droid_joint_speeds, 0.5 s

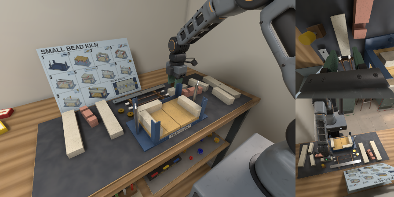R joints 9 38 90 0 52 83, 561 -78 80, 0 0 -100, -100 4 0, 42. Torso joints 519. Base. Camera 109 361 410, 70 -43 -57, -53 -85 -1

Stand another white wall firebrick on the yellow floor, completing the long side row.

[0.00, 0.08, 0.03, 0.00, -0.13, 0.01, 0.84, 0.000, 0.000, 0.000, 0.000]
